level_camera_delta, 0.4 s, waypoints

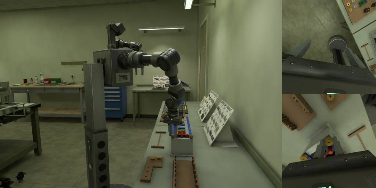R 196 467 1342, 0 100 0, -83 0 56, 26. L -20 127 2283, 0 100 0, 54 0 -84, 110. Base. Camera 605, 0 15 99, 100 2 0

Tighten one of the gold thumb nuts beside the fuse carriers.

R500500499500607501474 L500500500 B500500500
